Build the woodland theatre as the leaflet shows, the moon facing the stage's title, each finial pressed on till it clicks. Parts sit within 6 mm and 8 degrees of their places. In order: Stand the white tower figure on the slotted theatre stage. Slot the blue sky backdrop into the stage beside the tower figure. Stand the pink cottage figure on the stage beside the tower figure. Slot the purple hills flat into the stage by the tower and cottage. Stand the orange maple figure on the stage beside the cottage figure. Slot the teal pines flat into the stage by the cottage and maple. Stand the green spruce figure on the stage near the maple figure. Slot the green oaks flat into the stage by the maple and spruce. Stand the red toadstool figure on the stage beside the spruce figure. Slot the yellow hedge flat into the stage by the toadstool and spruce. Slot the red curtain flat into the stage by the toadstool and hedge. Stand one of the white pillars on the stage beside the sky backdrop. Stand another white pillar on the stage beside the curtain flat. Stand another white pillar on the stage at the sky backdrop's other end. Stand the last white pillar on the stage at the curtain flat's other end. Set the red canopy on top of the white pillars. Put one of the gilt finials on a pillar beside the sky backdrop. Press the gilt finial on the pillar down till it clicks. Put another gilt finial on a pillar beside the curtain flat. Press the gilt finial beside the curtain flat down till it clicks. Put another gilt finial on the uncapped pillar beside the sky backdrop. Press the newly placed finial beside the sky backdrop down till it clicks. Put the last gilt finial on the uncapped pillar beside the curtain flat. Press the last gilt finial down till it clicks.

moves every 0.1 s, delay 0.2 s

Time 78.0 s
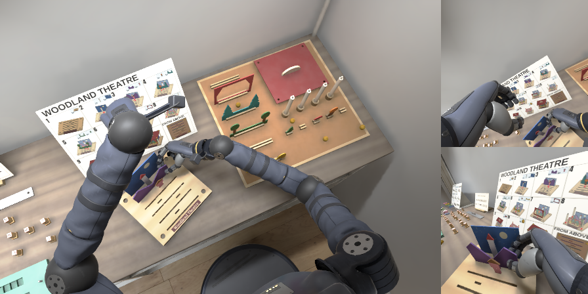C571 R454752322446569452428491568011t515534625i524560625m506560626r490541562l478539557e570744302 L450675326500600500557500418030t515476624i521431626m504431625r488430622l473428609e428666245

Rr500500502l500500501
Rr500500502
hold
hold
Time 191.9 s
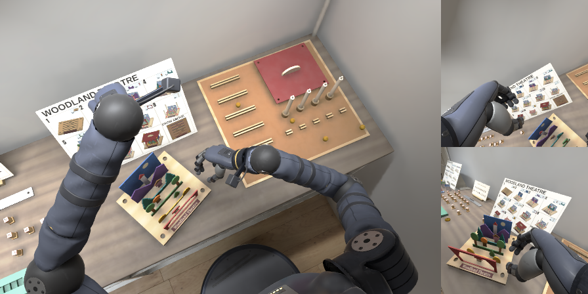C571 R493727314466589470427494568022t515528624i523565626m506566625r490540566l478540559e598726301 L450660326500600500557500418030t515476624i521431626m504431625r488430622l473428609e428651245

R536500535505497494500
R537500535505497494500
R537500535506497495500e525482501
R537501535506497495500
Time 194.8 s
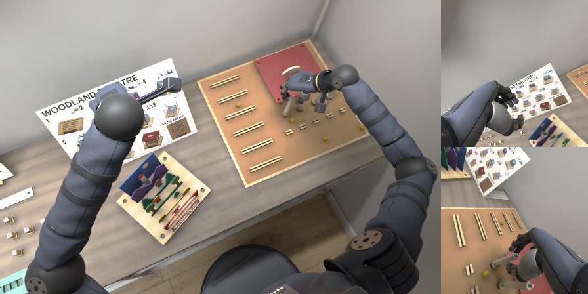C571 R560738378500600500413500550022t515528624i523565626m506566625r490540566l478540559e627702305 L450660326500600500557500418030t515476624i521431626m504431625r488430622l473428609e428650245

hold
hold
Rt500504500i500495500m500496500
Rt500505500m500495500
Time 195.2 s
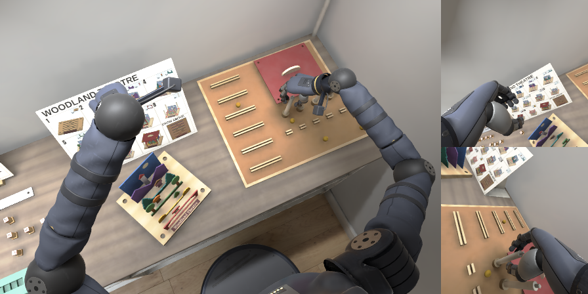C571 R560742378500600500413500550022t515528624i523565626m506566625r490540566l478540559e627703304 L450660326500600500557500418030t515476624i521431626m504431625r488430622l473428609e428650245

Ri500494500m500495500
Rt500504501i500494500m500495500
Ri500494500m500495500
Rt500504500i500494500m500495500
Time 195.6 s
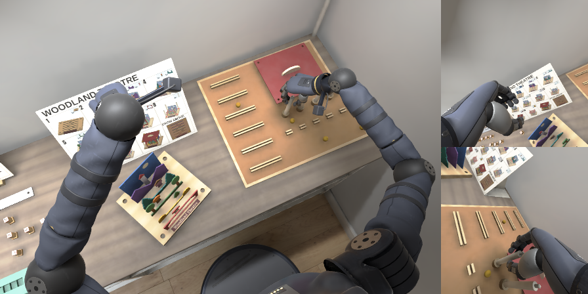C571 R560742378500600500413500550013t515532624i523560626m506561625r490540566l478540559e627703304 L450660326500600500557500418030t515476624i521431626m504431625r488430622l473428609e428650245

Ri500494500m500495500
Rt501505498i500498499m500498499
Rt501512496i499495497m500496497r500501498l501500499
Rt502519494i498494496m500494496r500500497l501500497
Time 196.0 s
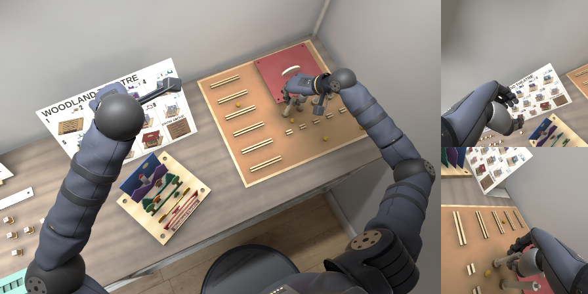C571 R560741378500600500413500550007t515533625i524555627m506557626r490540566l478540559e627703304 L450660326500600500557500418030t515476624i521431626m504431625r488430622l473428609e428650245

Rt502519494i498492497m500492496
Rt502517494i498492497r500500497
Rr500500497l500500498
Rl500500498
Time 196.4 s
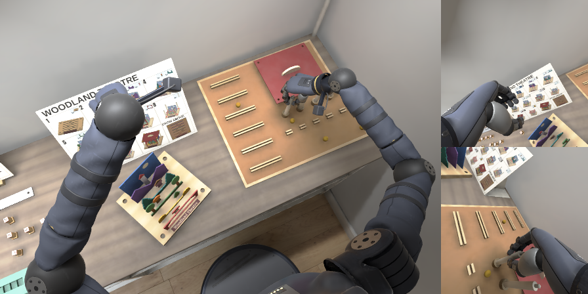C571 R560741378500600500413500550004t515537624i524555625m507557625r490540563l479540557e627703304 L450660326500600500557500418030t515476624i521431626m504431625r488430622l473428609e428650245

Rr500500497l500500498
R500499499l500501498
R500493499r500501497l500501498
R500486500
R500478500m499491496l500501498
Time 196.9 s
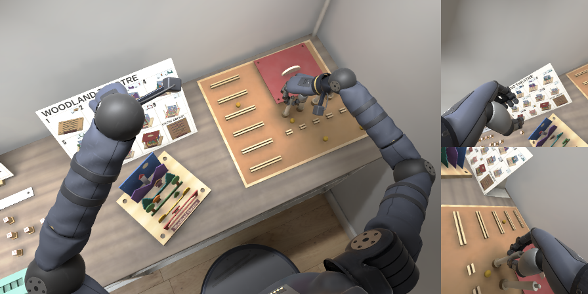C571 R560741378500600500413500550004t515537624i524555625m507557625r491540559l479540554e627703304 L450660326500600500557500418030t515476624i521431626m504431625r488430622l473428609e428650245

R497473499r499501498
R483476493
R467484487
R456492483r500502499l500500499
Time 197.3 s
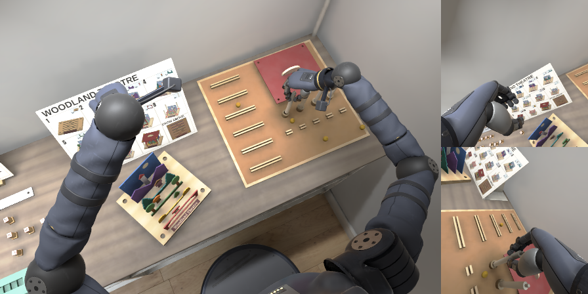C571 R559733378500600500413500550004t515537624i524555625m506557625r490541557l478541552e627700306 L450660326500600500557500418030t515476624i521431626m504431625r488430622l473428609e428650245

R452497481
R451500480
R452500480
R452500480
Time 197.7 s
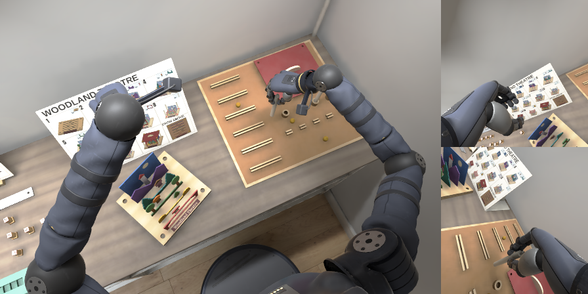C571 R539728370500600500413500550004t515537624i524555625m506557625r490543556l478541551e617704311 L450660326500600500557500418030t515476624i521431626m504431625r488430622l473428609e428650245

R452500481
R451500481
R451500481
R452500480
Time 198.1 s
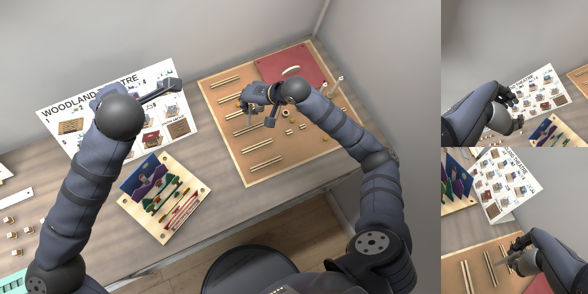C571 R521728362500600500413500550004t515537624i524555625m506557625r490543556l478541551e606708314 L450660326500600500557500418030t515476624i521431626m504431625r488430622l473428609e428650245

R452500480
R452499481
R452499481
R452500480t501515495m500490495
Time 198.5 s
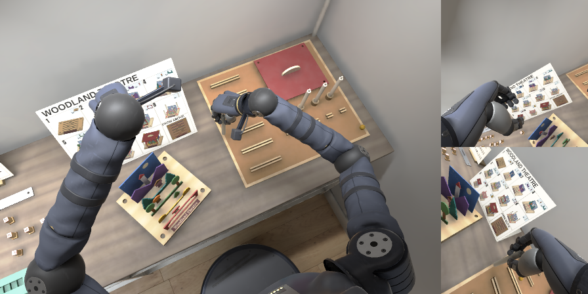C571 R499729354500600500413500550004t515537624i524555625m506557625r490543556l478541551e589712317 L450660326500600500557500418030t515476624i521431626m504431625r488430622l473428609e428650245

R452500480
R452500481
R452500481
R452500480
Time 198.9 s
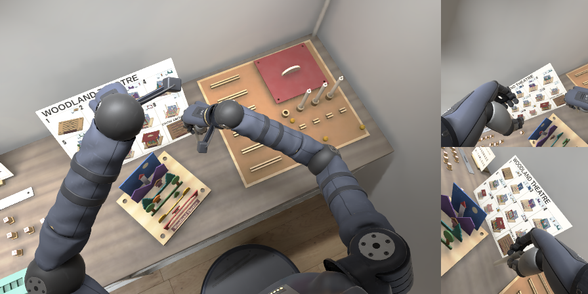C571 R475729344501600500413501550004t515537624i524554625m507557625r490543556l478541551e565713316 L450660326500600500557500418030t515476624i521431626m504431625r488430622l473428609e428650245

R454501481
R465510485
R478520491
R491521496
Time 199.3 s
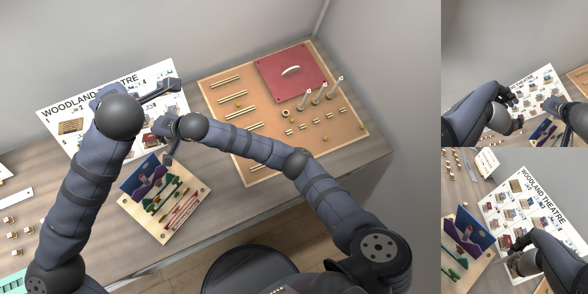C571 R457729337501600500413501550004t515536624i524554625m507557625r490543556l478541551e551711313 L450660326500600500557500418030t515476624i521431626m504431625r488430622l473428609e428650245

R498515499
R501508500
hold
hold
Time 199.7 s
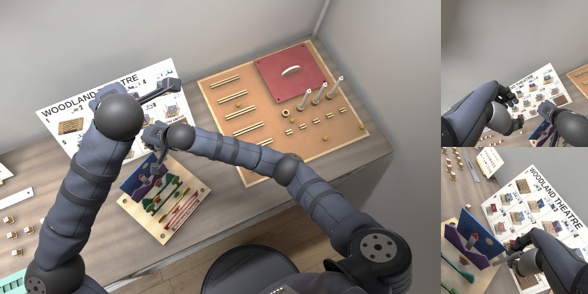C571 R451737334500600500413500550004t515536624i524554625m507557625r490543556l478541551e547713310 L450660326500600500557500418030t515476624i521431626m504431625r488430622l473428609e428650245

hold
hold
hold
hold
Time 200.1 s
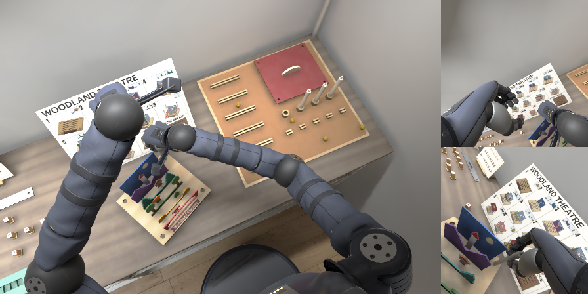C571 R451737334500600500413500550004t515536624i524554625m507557625r490543556l478541551e548713310 L450660326500600500557500418030t515476624i521431626m504431625r488430622l473428609e428650245

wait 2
R499502501
R499504502501500500500
R500504501
R500502500
R500501500
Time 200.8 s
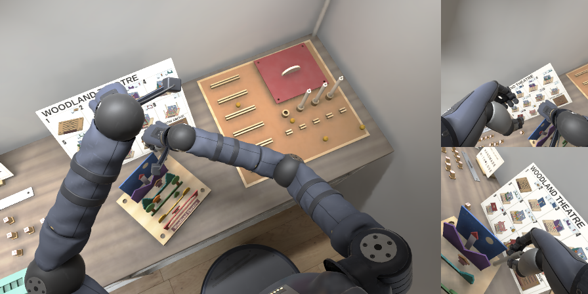C571 R451738335500600501413500550004t515536624i524554625m507557625r490543556l478541551e548714309 L450660326500600500557500418030t515476624i521431626m504431625r488430622l473428609e428650245

R500502501
R500502501
R500502500
R500502500
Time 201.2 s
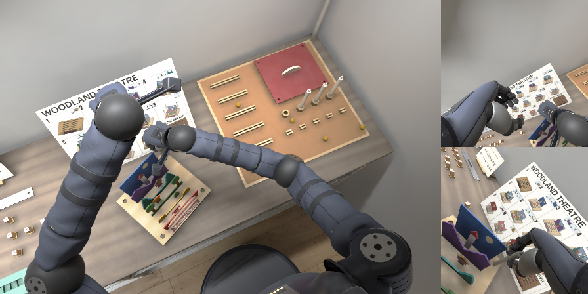C571 R451739335500600501413500550004t515536624i524554625m507557625r490543556l478541551e548714309 L450660326500600500557500418030t515476624i521431626m504431625r488430622l473428609e428650245

R500502500
R500502499
R500503499
hold
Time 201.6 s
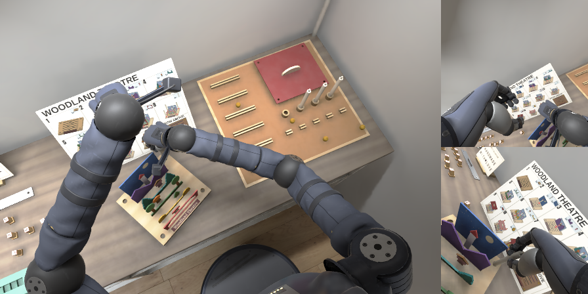C571 R451740335500600501413500550004t515536624i524554625m507557625r490543556l478541551e548714309 L450660326500600500557500418030t515476624i521431626m504431625r488430622l473428609e428650245

hold
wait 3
R500501500
R500502500
hold
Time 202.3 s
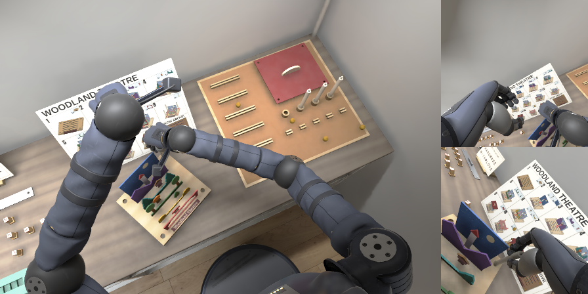C571 R451741335500600501413500550004t515536624i524554625m507557625r490543556l478541551e548714309 L450660326500600500557500418030t515476624i521431626m504431625r488430622l473428609e428650245

R500501500t502512496i498494498m499492496
Rt501504499i499498499m500497499
Rt500499500i500501500m500501500
Rt500498500i500502500m500502500
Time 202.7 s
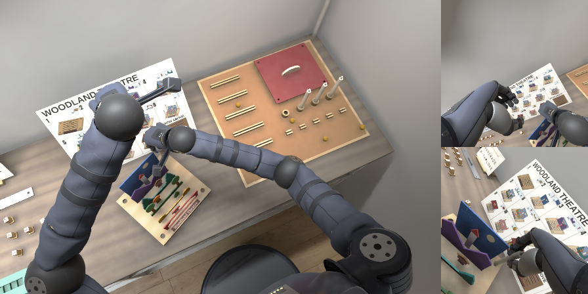C571 R451742335500600501413500550005t515536624i524555625m506557625r490543556l478541551e548715309 L450660326500600500557500418030t515476624i521431626m504431625r488430622l473428609e428650245

Rt500497500i500503500m500504500
Rt500496500i500504500m500504500
Rt500492500i500510500m500508500r500498504l500499504
Rt500494500m500505500l500499503
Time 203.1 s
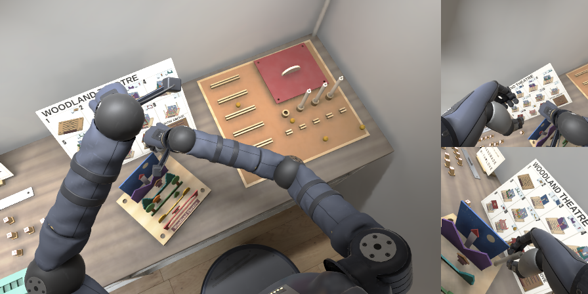C571 R451742335500600501413500550012t515533624i524558625m506561625r490543556l478541551e548715309 L450660326500600500557500418030t515476624i521431626m504431625r488430622l473428609e428650245

Ri500506500r500498507l501498506
Rr500500504l501500503
Rr500500503l500500503
Rr500500502l500500502
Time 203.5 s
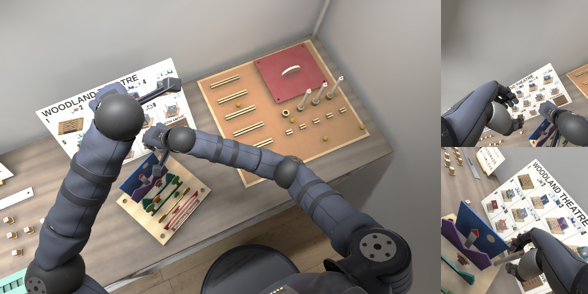C571 R451742335500600501413500550024t515527624i524566625m506566626r490541562l478540556e548715309 L450660326500600500557500418030t515476624i521431626m504431625r488430622l473428609e428650245

Rr500500502
Rr500500502
Rr500500502l501500501
hold
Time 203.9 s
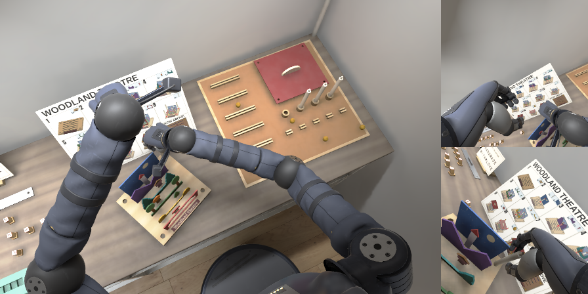C571 R451742335500600501413500550024t515527624i524566625m506566626r490541564l478540558e548715309 L450660326500600500557500418030t515476624i521431626m504431625r488430622l473428609e428650245

Rr500499501l500500501
hold
hold
hold
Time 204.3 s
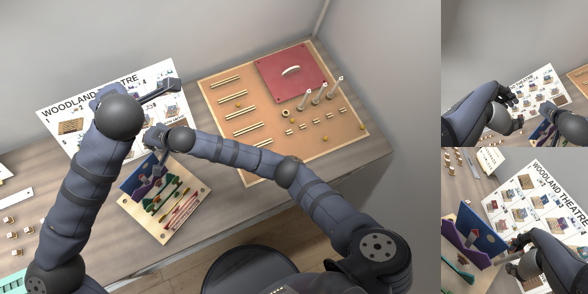C571 R451742335500600501413500550024t515527624i524566625m506566626r490541566l479540559e548715309 L450660326500600500557500418030t515476624i521431626m504431625r488430622l473428609e428650245

R501494500
R501487500
R500477500
R500469499t500501500
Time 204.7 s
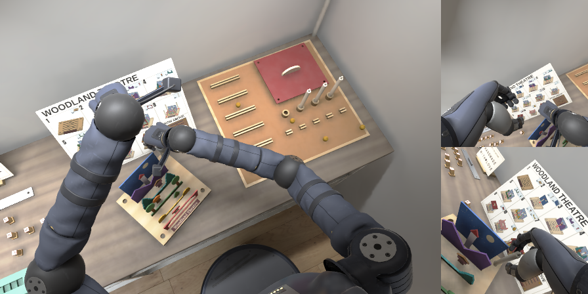C571 R451739335500600501413500550024t515527624i524566625m506566626r490540566l478540559e548714309 L450660326500600500557500418030t515476624i521431626m504431625r488430622l473428609e428650245

R500464499
R504465501
R520475508
R538488516
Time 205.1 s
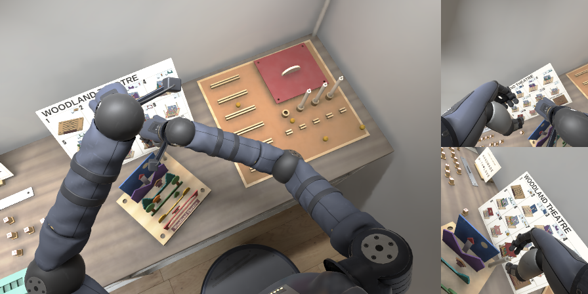C571 R451726335500600501413499550023t515527624i524566625m506566626r490540566l478540559e546710311 L450660326500600500557500418030t515476624i521431626m504431625r488430622l473428609e428650245

R547497519
R549500519
R548500519
R547500519
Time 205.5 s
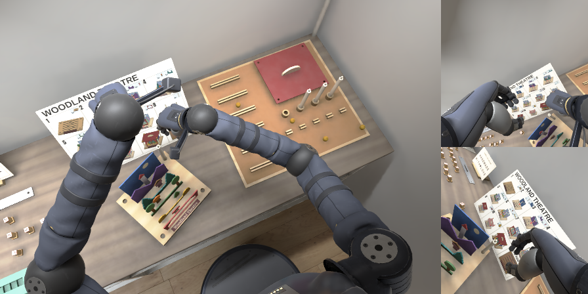C571 R467721342500600501413499550023t515528624i524566625m506566626r490540566l478540559e556710316 L450660326500600500557500418030t515476624i521431626m504431625r488430622l473428609e428650245

R547500518
R547500518
R548500519
R548500520499500500500
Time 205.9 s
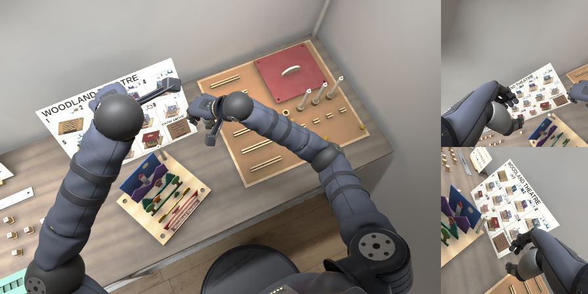C571 R491721351500600501413499550023t515528624i524566625m506566626r490540566l478540559e579712318 L450660326500600500557500418030t515476624i521431626m504431625r488430622l473428609e428650245

R547500519
R547500519
R547500519
R547500519
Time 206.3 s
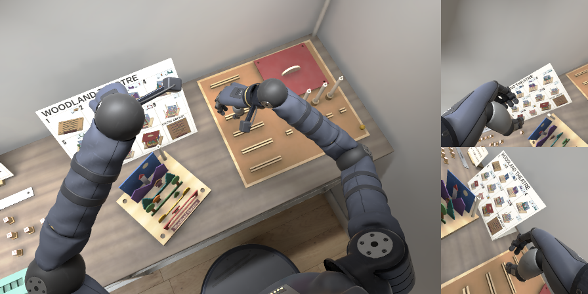C571 R512722360500600500413499550023t515528624i524566625m506566626r490540566l478540559e596710317 L450660326500600500557500418030t515476624i521431626m504431625r488430622l473428609e428650245

R548500519
R548500519
R547500519
R547500519
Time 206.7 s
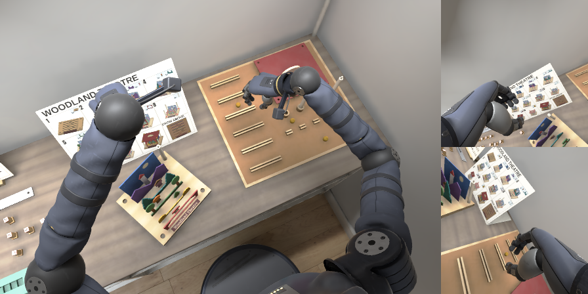C571 R530721367500600500413499550023t515528624i524566625m506566626r490540566l478540559e608707314 L450660326500600500557500418030t515476624i521431626m504431625r488430622l473428609e428650245

R547500518
R547500518
R547500519
R547501519
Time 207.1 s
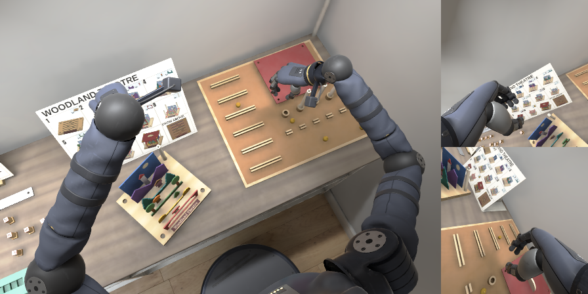C571 R551722376500600500413499550023t515528624i524566625m506566626r490540566l478540559e621702310 L450660326500600500557500418030t515476624i521431626m504431625r488430622l473428609e428650245

R541506516
R533511513
R519514508
R507513503
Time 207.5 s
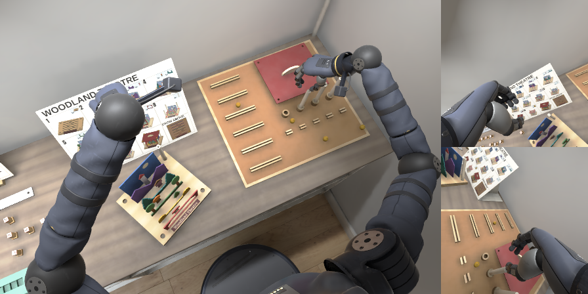C571 R570723383499600500413499550023t515528624i524566625m506566626r490540566l478540559e628697307 L450660326500600500557500418030t515476624i521431626m504431625r488430622l473428609e428650245

R501508500
hold
hold
hold
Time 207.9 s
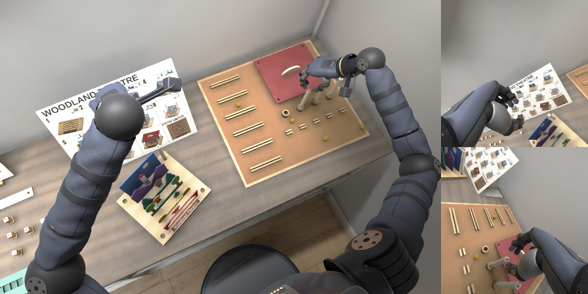C571 R574728385500600500413500550023t515528624i524566625m506566626r490540566l478540559e628698306 L450660326500600500557500418030t515476624i521431626m504431625r488430622l473428609e428650245

hold
hold
hold
R499499499
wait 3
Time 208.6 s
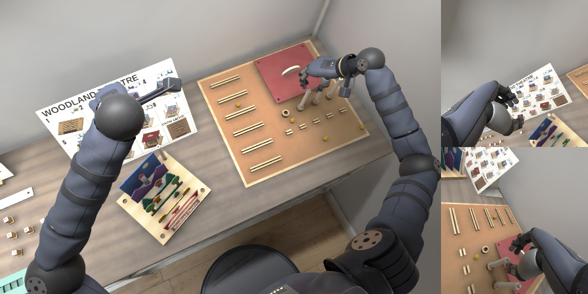C571 R573728385500600500413500550023t515528624i524566625m506566626r490540566l478540559e629698306 L450660326500600500557500418030t515476624i521431626m504431625r488430622l473428609e428650245

R500507499
R500514498
R501521499
R501526500
R500524500
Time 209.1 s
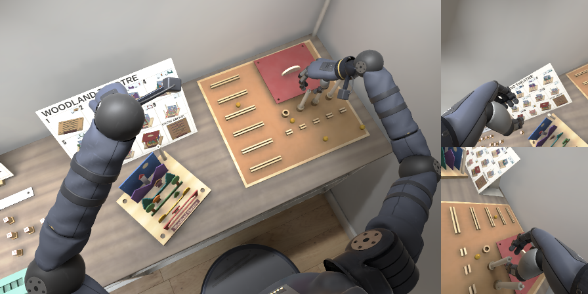C571 R573732384500600500413500550023t515528624i524566625m506566626r490540566l478540559e628700305 L450660326500600500557500418030t515476624i521431626m504431625r488430622l473428609e428650245

R499517499
R500508500
hold
R500500499
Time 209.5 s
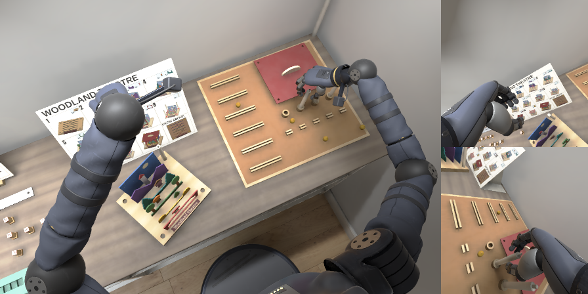C571 R574740384500600500413500550023t515528624i524566625m506566626r490540566l478540559e628703303 L450660326500600500557500418030t515476624i521431626m504431625r488430622l473428609e428650245

Rt500504500i500496500m500495500
Rt500505500i500495500
Rt500505500i500495500m500494500
Rt500505500i500495500m500494500
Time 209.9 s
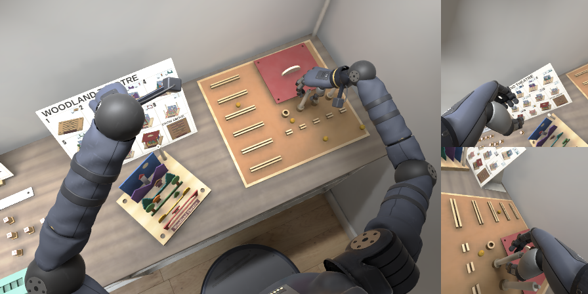C571 R574741384500600500413500550017t515530624i524563625m506563626r490540566l478540559e628703303 L450660326500600500557500418030t515476624i521431626m504431625r488430622l473428609e428650245

Rt500505500i500495500m500494500
Ri500495500m500494500
Rt499500500i500494500m500499499
Ri500494500
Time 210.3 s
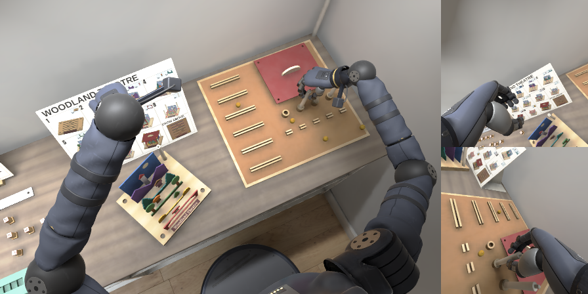C571 R574741384500600500413500550008t515534625i524557626m507558626r490540566l478540559e628703303 L450660326500600500557500418030t515476624i521431626m504431625r488430622l473428609e428650245

Rt500500499i500494500
Rt501509497i499498498m500494498
Rt502515496i498498498m499492498r500500497l501500498
Rt502516496i498498498m499492498
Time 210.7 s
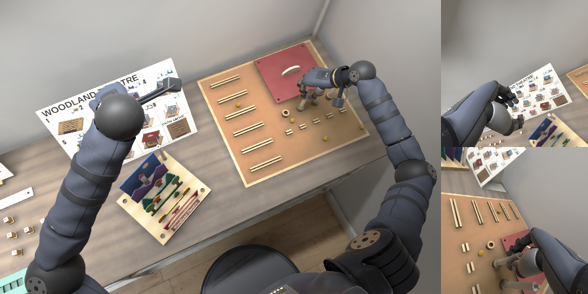C571 R574741384500600500413500550007t515533625i525552626m507558625r490540566l478540559e628703303 L450660326500600500557500418030t515476624i521431626m504431625r488430622l473428609e428650245

Rt501514496i499497498m499492497r500500497l501501497
Rt500512496i499495498r500500497
Rr500500497l501500498
Rr500500497l500500498
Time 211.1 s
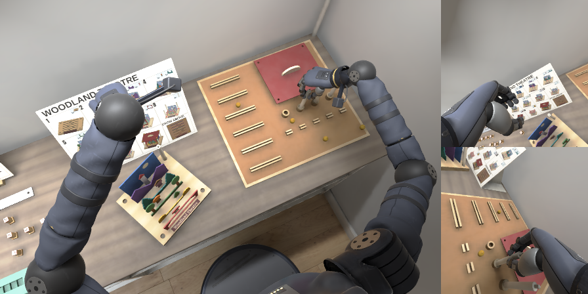C571 R574741384500600500413500550004t516536624i524554625m506557626r490540562l479540556e628703303 L450660326500600500557500418030t515476624i521431626m504431625r488430622l473428609e428650245

hold
R500499500t499512496r500500497l500500498
R500493500
R500486500r500501498l500501498
R500477500
R497472498
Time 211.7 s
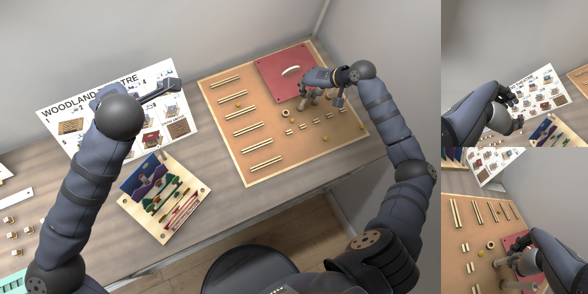C571 R574740384500600500413500550004t516536624i524553625m506557626r491540558l479540553e628703303 L450660326500600500557500418030t515476624i521431626m504431625r488430622l473428609e428650245

R486476487m500491496r499501499l500501498
R473485476
R465493469
R461497466499499500500t499513495r500502499
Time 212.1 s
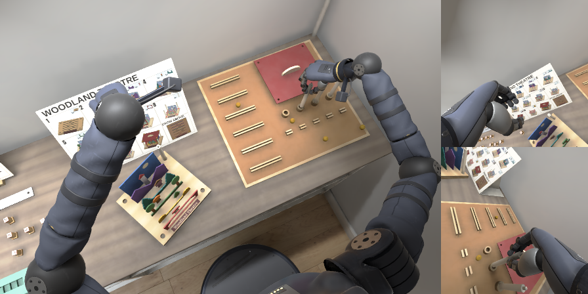C571 R570729381500600501413500550004t516536624i524553625m506557626r490541557l478542551e630700304 L450660326500600500557500418030t515476624i521431626m504431625r488430622l473428609e428650245

R460500465t499515495i499494498m499490495
R460500466t499517494m499489495
R460500465t499514495i499495498m500490495
R460500465t499515494m500489494
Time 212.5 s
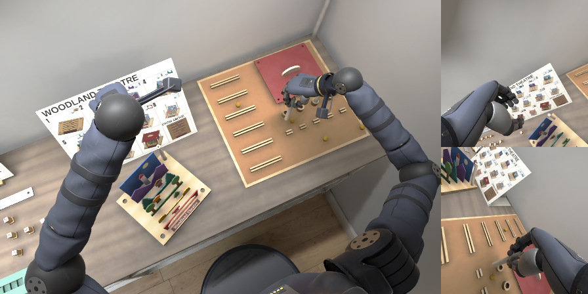C571 R553728366500600500413500549003t516536624i524553625m506557626r490543556l478542550e628703303 L450660326500600500557500418030t515476624i521431626m504431625r488430622l473428609e428650245

R461500465t498513496i499497499m500489495
R461500466t498512496i499498499m499490495
R460500466
R460500466t498511496
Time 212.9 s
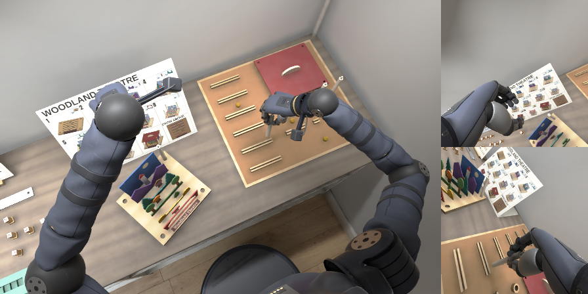C571 R535728350500600500413500549003t515537624i524552625m506558626r490543556l478542550e621708305 L450660326500600500557500418030t515476624i521431626m504431625r488430622l473428609e428650245

R461499465t499512496
R461499465t499513495i499497499m500489495
R460500465t498512496i499498499
R460500466t499513496i499497499
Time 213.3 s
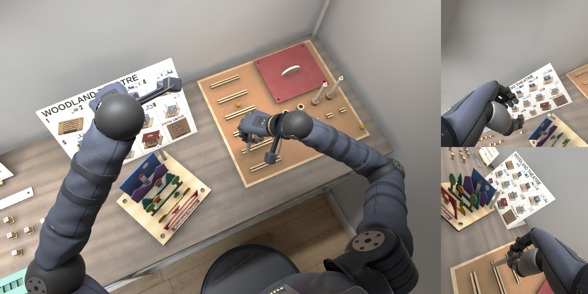C571 R520728337500600500413500549003t515537624i524552624m505558626r490543556l478542550e611714308 L450660326500600500557500418030t515476624i521431626m504431625r488430622l473428609e428650245

R461500466t498511496i499498499
R461500465m500490495
R461499465
R462501467
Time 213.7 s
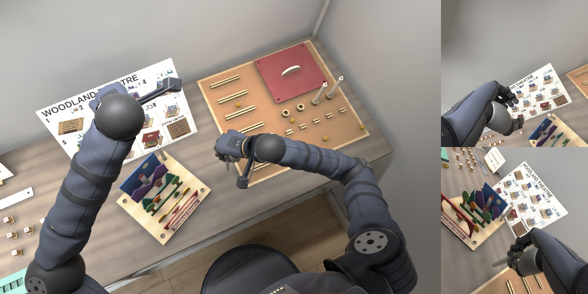C571 R501728320500600500413500549003t515537624i523552624m505558626r490543556l478542550e588721309 L450660326500600500557500418030t515476624i521431626m504431625r488430622l473428609e428650245

R471511475
R481520483
R492520492
R499515498
